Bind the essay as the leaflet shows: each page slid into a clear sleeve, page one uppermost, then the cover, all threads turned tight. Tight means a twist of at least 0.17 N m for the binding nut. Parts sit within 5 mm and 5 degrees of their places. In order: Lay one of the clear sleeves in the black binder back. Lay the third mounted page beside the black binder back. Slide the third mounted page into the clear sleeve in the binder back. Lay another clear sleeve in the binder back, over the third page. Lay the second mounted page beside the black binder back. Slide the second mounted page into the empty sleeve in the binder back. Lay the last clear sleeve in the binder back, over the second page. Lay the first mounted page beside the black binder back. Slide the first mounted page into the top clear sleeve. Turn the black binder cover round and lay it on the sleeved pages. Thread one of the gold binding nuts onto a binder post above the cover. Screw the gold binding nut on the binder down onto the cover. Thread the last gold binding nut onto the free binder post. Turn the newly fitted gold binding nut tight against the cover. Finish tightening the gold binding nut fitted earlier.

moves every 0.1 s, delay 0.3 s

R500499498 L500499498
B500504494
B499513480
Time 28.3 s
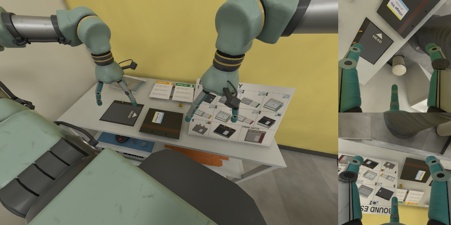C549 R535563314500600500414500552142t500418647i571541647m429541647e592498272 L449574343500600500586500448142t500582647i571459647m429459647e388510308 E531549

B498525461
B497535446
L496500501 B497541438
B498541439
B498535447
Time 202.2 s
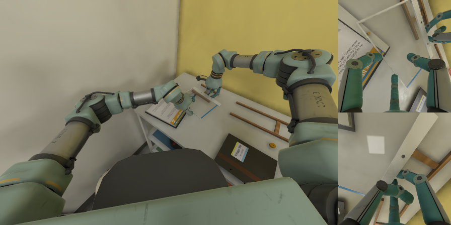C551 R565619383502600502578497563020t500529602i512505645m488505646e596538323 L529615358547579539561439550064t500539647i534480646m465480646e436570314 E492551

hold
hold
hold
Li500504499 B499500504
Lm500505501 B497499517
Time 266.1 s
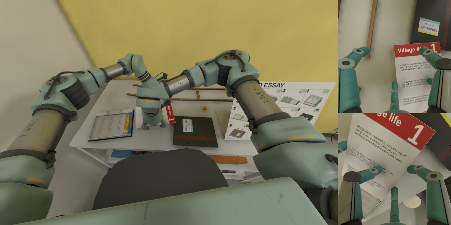C551 R483617331497597524517524404063t500460646i534520647m465519646e551542333 L491611368546589492551467421120t500568647i559466647m441466647e424552315 E492551

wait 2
R498506501500501498500i500498500 L498506498499499498500
R497512502501501495500 L496511498500499495500
R496518502501501493500 L495516499500499493500
R496518502501500493500m501498500 L494516499500499493500
R497512502501500495500 L496511499m498504499
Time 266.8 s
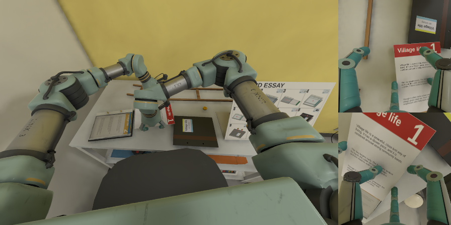C551 R482617330497597524515524404064t500460646i534520647m465520646e549542333 L491611367546588491549466420120t500568647i559466647m441466647e423552315 E492551

hold
hold
R501500501
hold
Rm501497500
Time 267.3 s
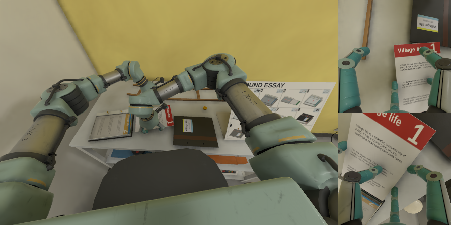C551 R481623330505597524516523404064t500460646i535520647m465520647e543544332 L490616368553585491546463419120t500568647i559466647m441466646e421558313 E492551

R496501501501500501500 L496501497500499502500
R489504500502500503500 L489503497501499504500
R483505499503500504500 L483504496502498505500
R481504499 L481503496
R484503499502500502500 L484503496m498504501
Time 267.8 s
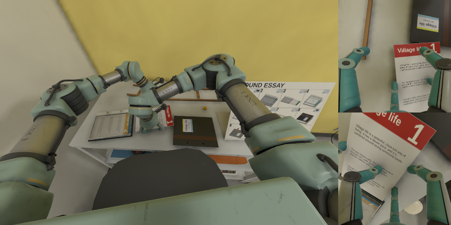C551 R480624330505597525516524404064t500460646i535520647m465520647e542545332 L489616368552585492546464419120t500568647i559466647m441466646e421558313 E492551

R490504500 L490504497
R496504500 L496505497
R500504501i500498499 L499505497
R501503500 L500504497
R501501499 L500502495
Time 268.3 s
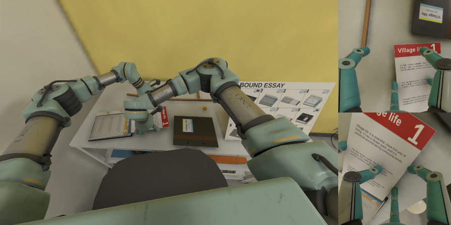C551 R474626330502596527515526405064t500460646i535520647m465520647e538547332 L484618367550587494548467419120t500568647i559466647m441466647e416558312 E492551

R501500498500500500500 L500502495
R501500500499500500500 L500503497498499500500
R501500501498500500500i500497500 L500504499497499500500
R501500503498500500500m501498499 L500504500496499500500m498504500
R499500502498500500500 L498503499m498504499
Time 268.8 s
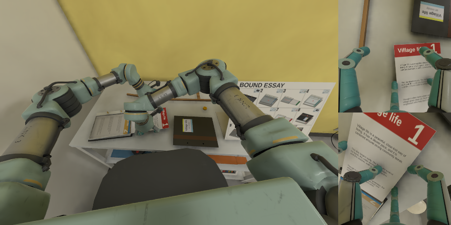C551 R474627329502596527515526405064t500460646i535520646m466520647e537548331 L483619366549587494548467419120t500568647i559466647m441466647e415559311 E492551

R496500501 L495502498
R493499500i500498501m500498500 L492500497
R491498500 L491499497
R491498500 L490499497499499501500m497503500
R491499500500500502500i499498500 L491500497499499502500
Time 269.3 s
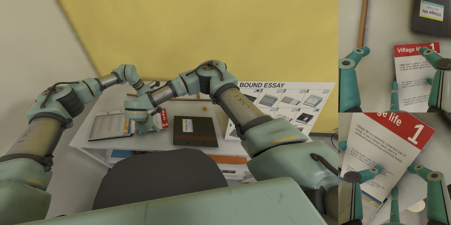C551 R474627329502597524515523404063t500460646i535520646m466520646e538549331 L482621366550586491548464420119t500568647i559466647m441466646e417559312 E492551

R492500500500500503500m500497500 L492501497499499504500
R492500500500500503500 L492502497499499504500
R491500500500500503500 L491501497499499504500
R487500499i499498499m500497500 L487501496m499504500
R485500498 L484500496
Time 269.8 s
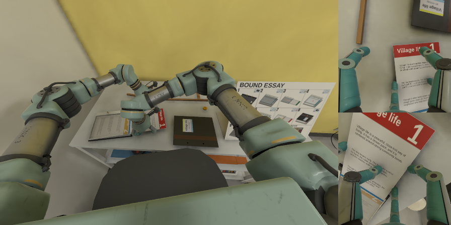C551 R470627329500597524515523404064t500460646i535520647m466520646e535550331 L479621366548587491548465420120t500568647i559466647m440466646e415559311 E492551

R483499498 L482500496
R485499498i499498500m500497500 L485500496
hold
L496500497
hold
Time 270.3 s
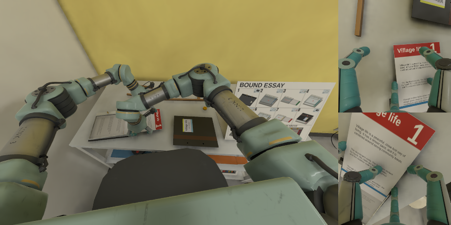C551 R464628328498597523515523404063t500460646i534520646m465520647e532551330 L473621365546588491549466420120t500568647i559466647m441466646e412558310 E492551

Ri500498500 Lm499504501
Rm501498500
hold
Re499496500
Re497487500
Re492477499
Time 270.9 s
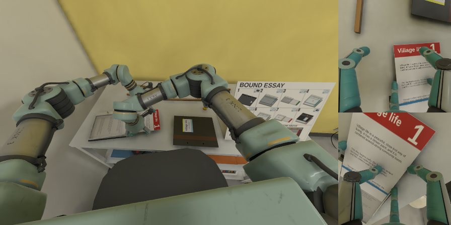C551 R463628328498597523515523404064t500460646i534520647m465520647e530551329 L472622365546588491549466420120t500568647i559466647m441466647e411558309 E492551

Re489470497 Le503502501
Rm501499499e488464495
Re485466493 Lm499503500
Ri500498499 Lm499503500
R501498502 Lm498503499
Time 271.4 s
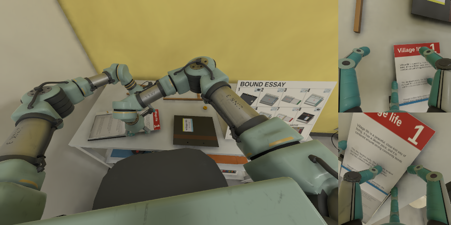C551 R463627328498597523515523404063t500460646i534520647m465519647e528544329 L472621365546588491549466420119t500568647i559466647m441466647e411557309 E492551

hold
Ri500498500m500499500
hold
hold
R501499498 L499499501
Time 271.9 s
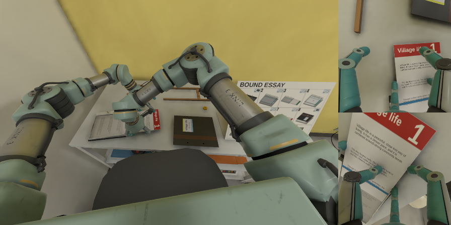C551 R463627328498597523515523404063t500460646i535520646m466520646e524536327 L472621365546588491549466420120t500568647i559466647m441466647e411558309 E492551

R501499495m500498501 L499499504
R502499492 L499499507m499503500
R502499491 L499499508
R502498492i500501500m500501500 L499499507m501499501
R502497494 L500497504m501498501
R502489497e500492499 L497486502500498500500
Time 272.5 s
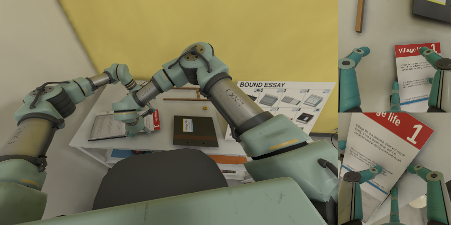C551 R463627327498597524515524404063t500460646i535519646m465519647e524535327 L472621366546588490549465420120t500568647i559466647m440468646e412558310 E492551

R504481500499499501500e508486501 L492473500501497501500m501498500
R510479508496494504500 L474462498502492502500
R519482516493487507500 L456459495503486503500
R528488526490480511500 L436462494504480504500
R533492532489476514500 L425470494505477504500
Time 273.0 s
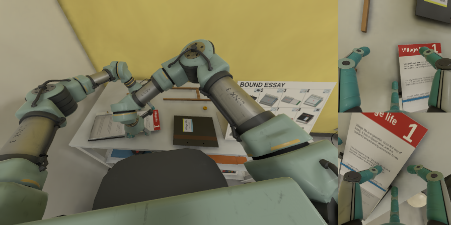C551 R463625325498597523515524404063t500460646i535519646m466520647e524533327 L470618369546588491551465421120t500568647i559466647m440467647e413556310 E492551

R536494535490475517500 L418482493506475503500
R535495535492475519500 L416495493507474502500
R532495531495478518500 L421507493506475501500
R528496527497481517500 L430516493506478500500
R523496521498485514500 L445519495505483500500
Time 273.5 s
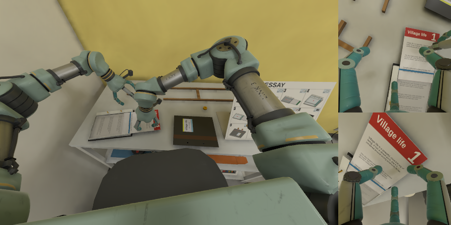C551 R473620335479598508536515408064t500460646i535520646m465520647e549534332 L446605368542590508571473435120t500568647i559466647m441466647e391547299 E492551

R518498516499488511500 L459518496503488500500
R512498510500493507500 L477511498502493500500
hold
hold
L500499498
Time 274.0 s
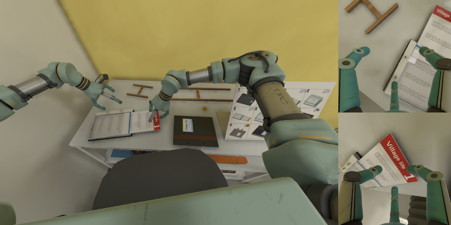C551 R483618345458591495555521419064t500460646i535520646m465520647e573543332 L418610366537589526587477456120t500568647i559466647m441466647e376551283 E492551

hold
hold
hold
hold
R502499499 L503498500
